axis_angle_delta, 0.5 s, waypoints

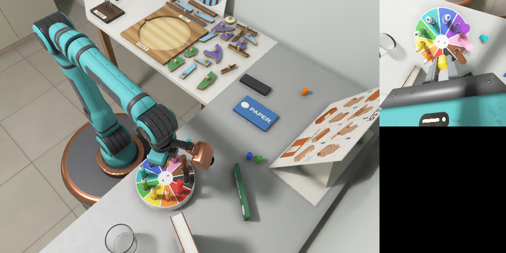R 465 -172 188, 0 1 -100, -8 100 1, 20. Base. Camera 704 -513 1027, -22 50 -84, 92 39 -1

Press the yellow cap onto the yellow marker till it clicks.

position: -1.5 -7.9 -1.8; rotation: -0.06 0.02 -1.00 4.3; gripper: 0.0
base: 0.0 0.0 0.0
